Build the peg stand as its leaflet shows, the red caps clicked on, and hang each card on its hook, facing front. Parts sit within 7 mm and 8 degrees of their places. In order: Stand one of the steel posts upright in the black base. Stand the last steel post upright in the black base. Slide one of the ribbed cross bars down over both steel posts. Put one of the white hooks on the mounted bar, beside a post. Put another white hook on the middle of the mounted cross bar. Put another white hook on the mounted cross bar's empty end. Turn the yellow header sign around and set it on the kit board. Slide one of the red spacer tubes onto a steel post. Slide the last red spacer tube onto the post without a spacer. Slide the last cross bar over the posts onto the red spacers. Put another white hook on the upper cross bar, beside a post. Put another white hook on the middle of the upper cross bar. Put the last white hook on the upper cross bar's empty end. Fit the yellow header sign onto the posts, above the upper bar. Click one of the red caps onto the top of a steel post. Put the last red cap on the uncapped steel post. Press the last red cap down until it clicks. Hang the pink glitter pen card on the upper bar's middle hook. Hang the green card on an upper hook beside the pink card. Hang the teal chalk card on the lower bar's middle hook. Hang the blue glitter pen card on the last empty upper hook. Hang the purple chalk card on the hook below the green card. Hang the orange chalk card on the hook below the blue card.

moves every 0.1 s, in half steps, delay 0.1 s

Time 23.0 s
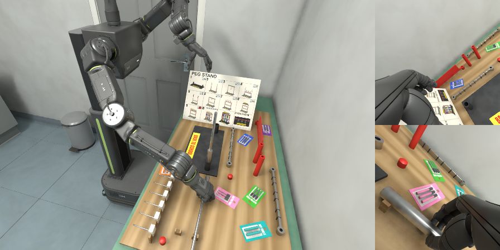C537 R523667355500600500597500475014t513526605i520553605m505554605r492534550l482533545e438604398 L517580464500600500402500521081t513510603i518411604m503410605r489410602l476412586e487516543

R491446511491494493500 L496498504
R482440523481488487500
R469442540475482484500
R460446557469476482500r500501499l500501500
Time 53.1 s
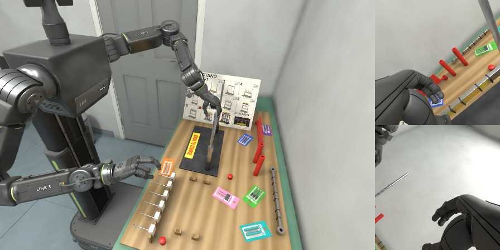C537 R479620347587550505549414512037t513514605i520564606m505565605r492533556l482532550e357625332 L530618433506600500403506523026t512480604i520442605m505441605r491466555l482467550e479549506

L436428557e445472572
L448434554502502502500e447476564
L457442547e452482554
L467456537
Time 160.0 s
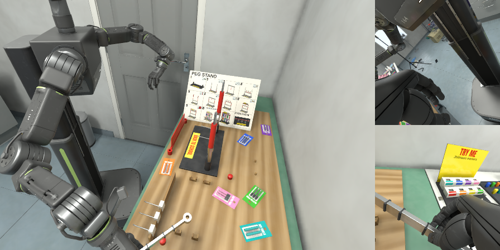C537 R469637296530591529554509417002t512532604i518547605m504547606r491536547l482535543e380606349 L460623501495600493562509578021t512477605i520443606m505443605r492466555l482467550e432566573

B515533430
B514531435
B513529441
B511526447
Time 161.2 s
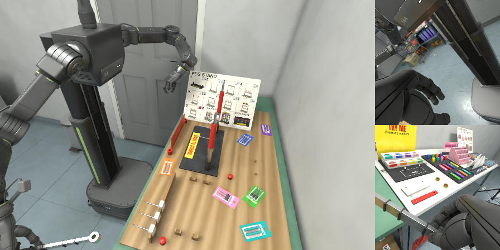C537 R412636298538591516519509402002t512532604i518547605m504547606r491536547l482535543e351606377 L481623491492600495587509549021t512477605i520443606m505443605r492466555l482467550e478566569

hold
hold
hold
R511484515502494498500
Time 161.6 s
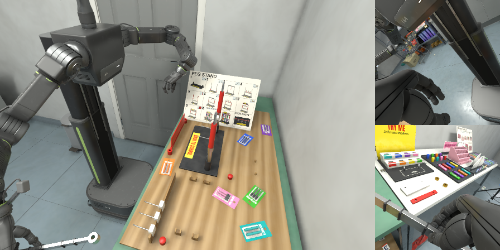C537 R411636297539591516519509402002t512532604i518547605m504547606r491536547l482535543e351606377 L480623491493600495587509549021t512477605i520443606m505443605r492466555l482467550e478566569

R526472528504490496500
R544456545506482494500
R559446558508476493500t501521491m500487493
R572436571511468491500e496470480
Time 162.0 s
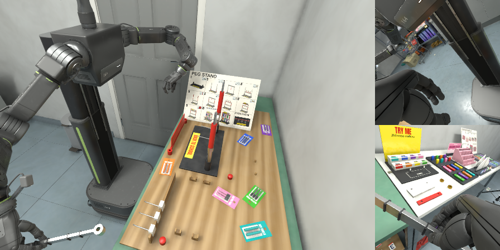C537 R417632302539590520525511404002t512532604i518547605m504547606r491536547l482535543e351605377 L480623491492600495587509549021t512477605i520443606m505443605r492466555l482467550e478566569

R580432580513466489500e504472478
R583432586513464487500e512478477
R585432586513462487500e524488478
R585432588513462485500e528488476
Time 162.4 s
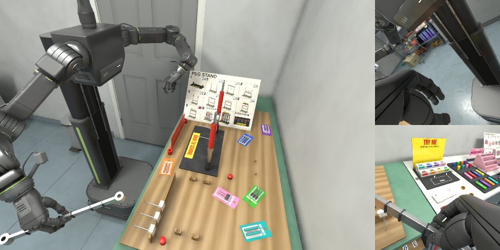C537 R430622316539586534544515412002t510531604i518547605m502546606r491536547l482535543e352602373 L480623491492600495587509549021t512477605i520443606m505443605r492466555l482467550e478566569

R585434588511462485500
R585436590511464485500
R585436592511464485500i499489496m502487492
R585436592511464485500
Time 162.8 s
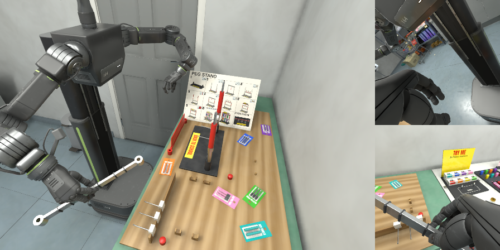C537 R443613329537581546561516422002t510531604i518547605m502546606r491536547l482535543e356600370 L480623491492600495587509549021t512477605i520443606m505443605r492466555l482467550e478566569

R583438594509466485500m501488493
R583440594507468485500m497491495
R586442596507468485500
R586444596505470486500t505522490i499492496m497489494e542454467
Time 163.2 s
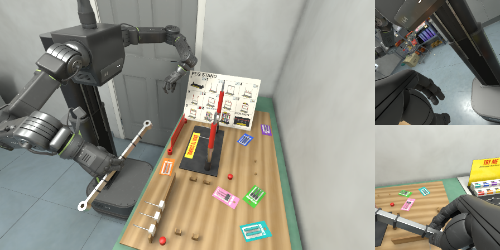C537 R460602347532575558578514439002t508531604i519545605m507548606r491536547l482535543e365595364 L480623491493600495587509549021t512477605i520443606m505443605r492466555l482467550e478566569

R586444596505472484500t508522491i499493497m498486493e545440464
R586444596503474484500
R586446596501474486500
R577452588499480488500t511522491i499492496m502484491e550406468
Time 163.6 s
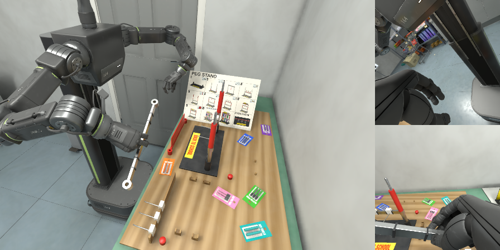C537 R475593363527571565588508454002t507532604i519545605m501547606r491536547l482535543e373583358 L480623491493600495587509549021t512477605i520443606m505443605r492466555l482467550e478566569

R564460575499484490500e555452482
R559462568499488490500t507523490i498489495m502488493e572514497
R568460577497486490500m498491495
R581458590493486490500
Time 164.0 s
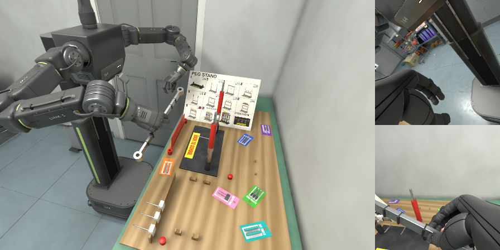C537 R485587375524570567592504462002t513530605i520546605m508545605r491536547l482535543e380577355 L481623491493600495587509549021t512477605i520443606m505443605r492466555l482467550e478566569

R590456599489486491500
R594454603487488491500
R594456605485490493500
R592460605483492493500
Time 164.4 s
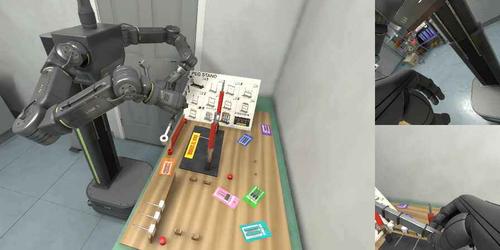C537 R502581392522573565596498471002t512531604i519546605m507546605r491536547l482535543e407587361 L481623491492600495587509549021t512477605i520443606m505443605r492466555l482467550e478566569

R592464605480494496500e626476547
R594468603478498498500e620454549
R596476601474500502500e614434551
R598484601472502504500e611430562
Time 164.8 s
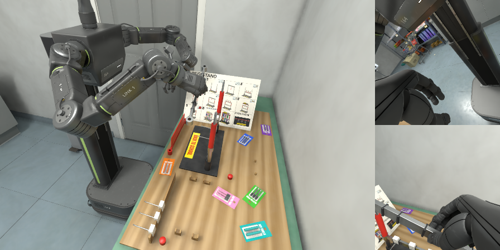C537 R518576409520580557597494475002t512531604i519546605m507546605r491536547l482535543e428581369 L481623491493600495587509549021t512477605i520443606m505443605r492466555l482467550e478566569

R598498597468504506500e606428572
R593512589466504507500e599438583
R575532568469506508500e578462578
R552548548473506508500i498490496m498489494e555486564
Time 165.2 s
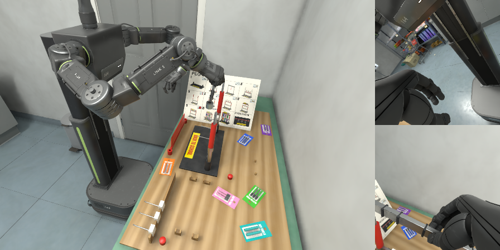C537 R535577424516589542597494475002t512531604i519546605m507546605r491536547l482535543e444571381 L481623491492600495587509549021t512477605i520443606m505443605r492466555l482467550e478566569

R526550526482504505500e529504538
R509542509490502503500e513510519
R500526500e502510506
Rt505524489
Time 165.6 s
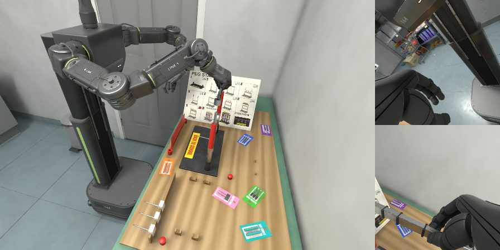C537 R540586428513594532596495474002t512531605i519546605m508546605r491536547l482535543e448571386 L481623492492600495587509549021t512477605i520443606m505443605r492466555l482467550e478566569

R496500500
hold
hold
hold
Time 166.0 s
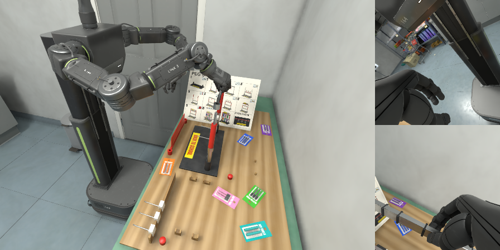C537 R540587428514594532596495473002t513531604i519546605m508546605r491536547l482535543e448572386 L481623492492600495587509549021t512477605i520443606m505443605r492466555l482467550e478566569

hold
hold
R494496496
hold
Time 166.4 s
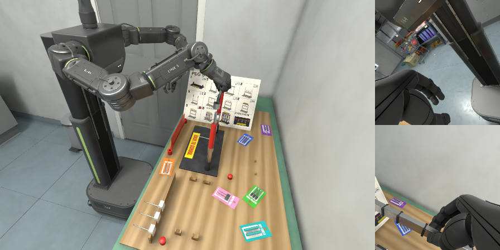C537 R540587428514594532596495473002t513531604i519546605m508546605r491536547l482535543e448572386 L481623491492600495587509549021t512477605i520443606m505443605r492466555l482467550e478566569

Rt505524489i499491496m496489494
hold
hold
R496492500
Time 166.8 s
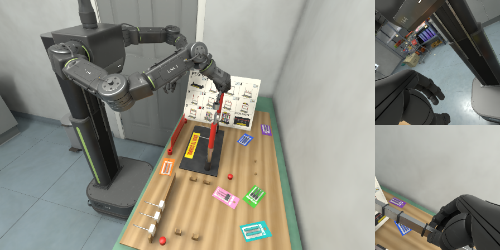C537 R540587428514594532596495474002t513531604i520547605m504546605r491536547l482535543e447572385 L481623491492600495587509549021t512477605i520443606m505443605r492466555l482467550e478566569

R496488500
R498494500506500496500
R498504498512498493500i497489496m501491495
R498508496512498493500
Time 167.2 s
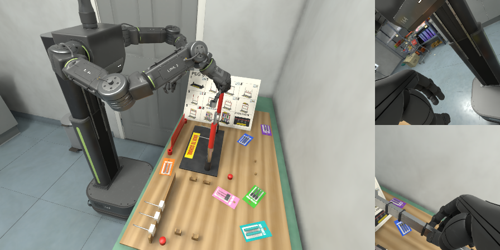C537 R540586428514594532596495473002t514531604i520547605m503545605r491536547l482535543e447572385 L481623492492600495587509549021t512477605i520443606m505443605r492466555l482467550e478566569

hold
hold
hold
Rt502523490
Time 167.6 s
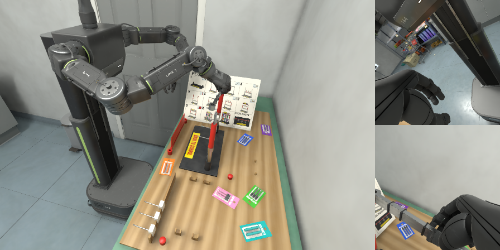C537 R540587428516591537596493474002t514531604i519548606m503545605r491536547l482535543e446574384 L481623491492600495587509549021t512477605i520443606m505443605r492466555l482467550e478566569

hold
R496492500
R496488500
R496488500500496496500
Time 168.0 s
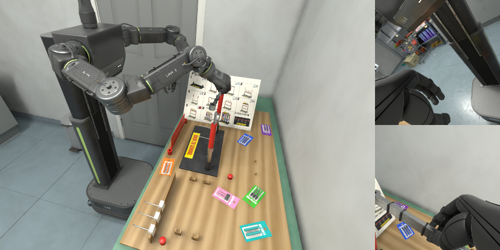C537 R540587428516591537596493474002t513532604i519548606m503546605r491536547l482535543e446574384 L481623492492600495587509549021t512477605i520443606m505443605r492466555l482467550e478566569

R496492500501490490500
R494498500501482484500
R494502500501478482500t501523490i498488495
R494502500501482484500
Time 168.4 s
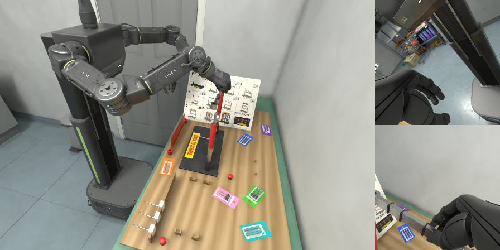C537 R540586428519590538597489479002t513532604i519548606m503546605r491536547l482535543e445575383 L481623492492600495587509549021t512477605i520443606m505443605r492466555l482467550e478566569

hold
R496498500502496494500
R496496500
hold
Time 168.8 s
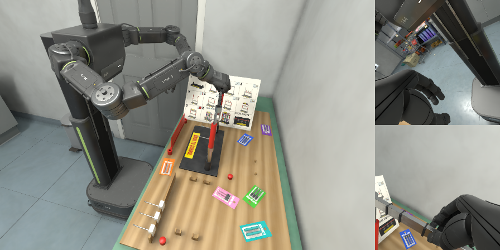C537 R540587428522589540597482486002t512532604i518548606m503546605r491536547l482535543e443577381 L481623491492600495587509549021t512477605i520443606m505443605r492466555l482467550e478566569

hold
R496498500500502502500
R496500500500506506500t501523489i499488495m501491496
R496500502498508506500
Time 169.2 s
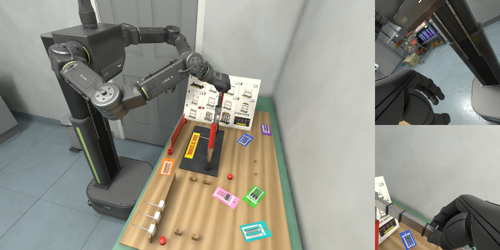C537 R540587428522589541597482486002t512532604i518548606m503546605r491536547l482535543e443578381 L481623491492600495587509549021t512477605i520443606m505443605r492466555l482467550e478566569

R498500502
R496504500
R496506500
R496510500t502522490m500488494
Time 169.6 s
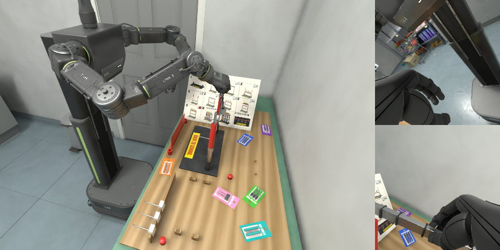C537 R540588428521590539597485483002t511532604i519547605m504548606r491536547l482535543e443577381 L481623492492600495587509549021t512477605i520443606m505443605r492466555l482467550e478566569

R496510500
R496512500
R496512500
R496508500
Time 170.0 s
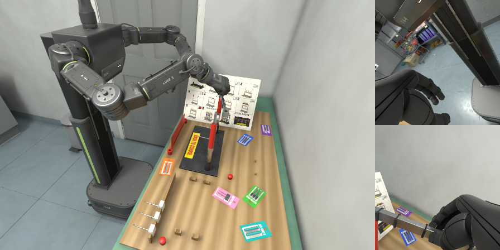C537 R540591428521590539597484483002t511532604i519547605m505548606r491536547l482535543e443579381 L481623491492600495587509549021t512477605i520443606m505443605r492466555l482467550e478566569

hold
hold
hold
R496488500
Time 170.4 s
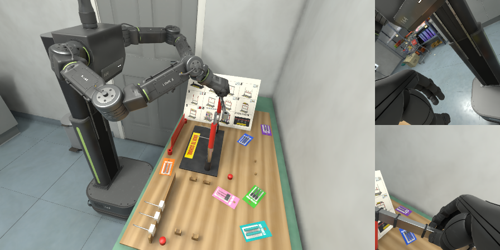C537 R539592428521590539597484483002t511532604i519547605m505548606r491536547l482535543e443579381 L481623491492600495587509549021t512477605i520443606m505443605r492466555l482467550e478566569

R498480500
R498474500t504522490m499487493
R496474500
R496474500
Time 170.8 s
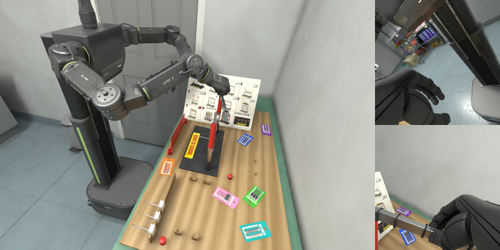C537 R540589428521590539597484483002t511532604i519547605m505548606r491536547l482535543e443578382 L481623491492600495587509549021t512477605i520443606m505443605r492466555l482467550e478566569

R496474500
R496480500
R496486500
hold
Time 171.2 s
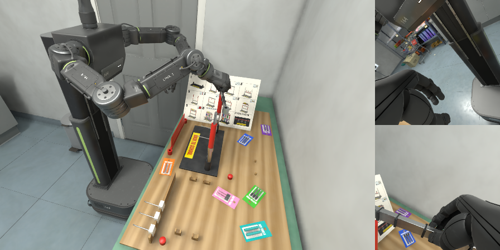C537 R540586428521590539597484483002t511532604i519547605m505548606r491536547l482535543e444576382 L481623491492600495587509549021t512477605i520443606m505443605r492466555l482467550e478566569

hold
hold
R496498500500508502500
R496500500498516502500
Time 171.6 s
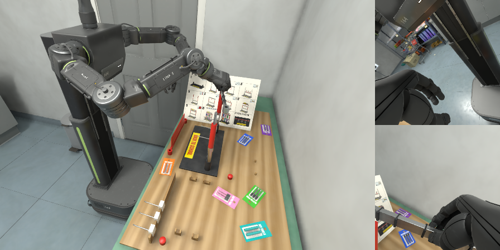C537 R540586428521590539597484483002t511532604i519547605m505548606r491536547l482535543e444576382 L481623491492600495587509549021t512477605i520443606m505443605r492466555l482467550e478566569

R496502500496522502500
R496502502494524502500e509488507
R494500502494526504500
R494500502494524504500t505522490
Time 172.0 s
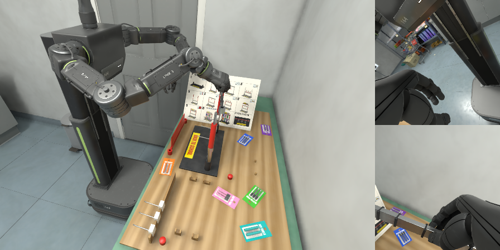C537 R540586428524590535595486473002t511532604i519547605m505548606r491536547l482535543e444576382 L481623491492600495587509549021t512477605i520443606m505443605r492466555l482467550e478566569

R496498502496516502500
R496498500
hold
hold
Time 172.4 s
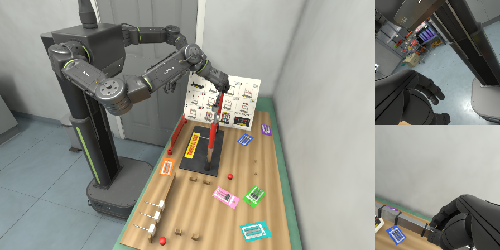C537 R539587428526592531592487463002t512532604i519547605m505547606r491536547l482535543e446574384 L481623492492600495587509549021t512477605i520443606m505443605r492466555l482467550e478566569

hold
R496496500
R496498500500496498500
R496498500500490498500
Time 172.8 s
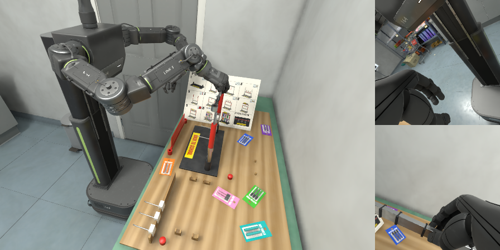C537 R539587428526592530592487463002t512532604i519547605m505547606r491536547l482535543e446574383 L481623491492600495587509549021t512477605i520443606m505443605r492466555l482467550e478566569

R496500500500488498500
R498502500
R498504500
R496508500
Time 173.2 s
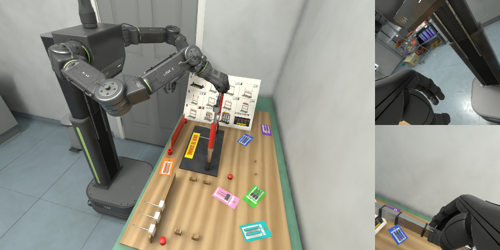C537 R539588428525592532594486468002t512532604i519547605m505547606r491536547l482535543e445575383 L481623491492600495587509549021t512477605i520443606m505443605r492466555l482467550e478566569

R496508500
R496510500
R496510500
R496510500
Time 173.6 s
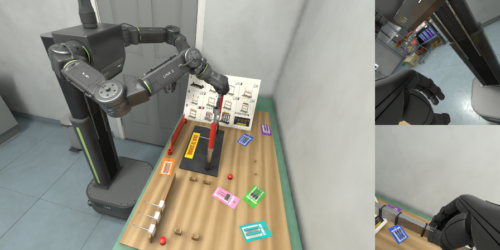C537 R539590428525592532594486468002t512532604i519547605m505547606r491536547l482535543e445576383 L481623492492600495587509549021t512477605i520443606m505443605r492466555l482467550e478566569

R496508500
hold
hold
hold
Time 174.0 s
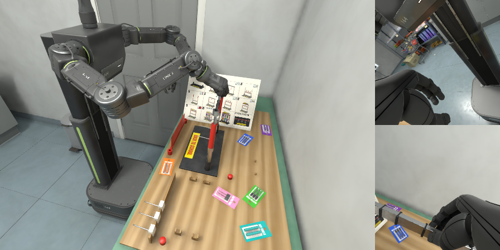C537 R539592428525592532594486468002t512532604i519547605m505547606r491536547l482535543e444577383 L481623491492600495587509549021t512477605i520443606m505443605r492466555l482467550e478566569

hold
R498512500500498498500
R498528500
R498544500
R496548500
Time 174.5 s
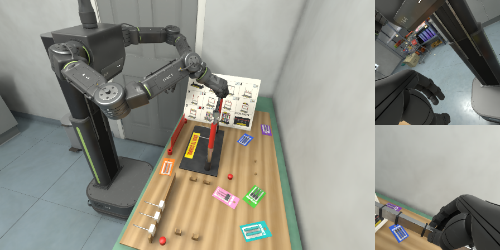C537 R540595428525591532594485469002t512532604i519547605m505547606r491536547l482535543e444580382 L481623492492600495587509549021t512477605i520443606m505443605r492466555l482467550e478566569

R496542500
R496528500
hold
hold
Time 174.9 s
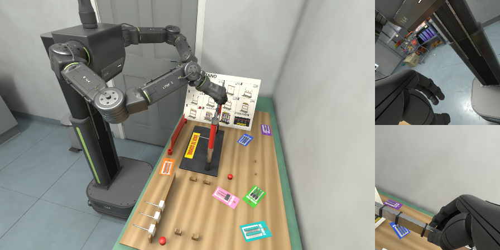C537 R540602428525591532594485469002t512532604i519547605m505547606r491536547l482535543e443583382 L481623491492600495587509549021t512477605i520443606m505443605r492466555l482467550e478566569

R496498500
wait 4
R498498500
hold
hold
hold
R496500500t501512496i499495498m500493497
Rt501500500i500499500m500499500
Rt500499500i500501500m500501500
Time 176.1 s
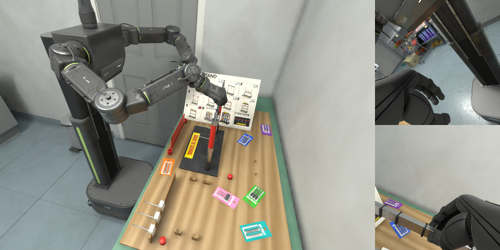C537 R540602428525591532594485469003t512531604i519547605m506547606r491536547l482535543e443583382 L480623492492600495587509549021t512477605i520443606m505443605r492466555l482467550e478566569

Rt500499500i500502500m499502500
Rt500499500i500502500m500502500
Rt500498500i500503500m500503500
Rt500494500i500505500m500506499r500500501l500500502
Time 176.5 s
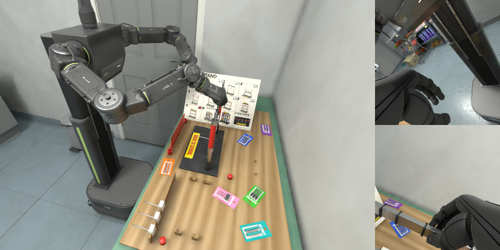C537 R539602428525591532594485469007t513530605i520550606m505549607r491536547l482535543e443583382 L480623492492600495587509549021t512477605i520443606m505443605r492466555l482467550e478566569

Rt500495500m500505499r500498505l500499503
R498498500t500497500m500503499r500499504l501498503
Rl500499504
R496492498t500496500i500504500m500504500r500498503
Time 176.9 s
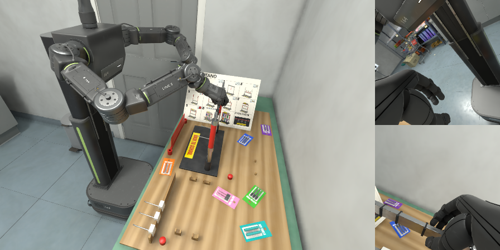C537 R539603428525591532594485469017t512525605i520554606m505555605r492534551l482534546e443583382 L480623492492600495587509549021t512477605i520443606m505443605r492466555l482467550e478566569

R492478495r500498503
R485458487t500496500l501500501
R480438477l501500501
R461436465498500500500r500501501e479468467
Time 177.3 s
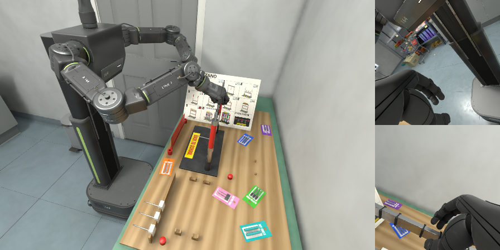C537 R538599427525591532594485469025t512521605i520558606m505558605r492533554l482533549e442581381 L481623492492600495587509549021t512477605i520443606m505443605r492466555l482467550e478566569

R434450453496498502500l500500501e456476449
R411476439494496502500t500498500i500502500m500502500r500501501e431486433
R400504427494494504500e412496428
R401524417492494505500i500502500
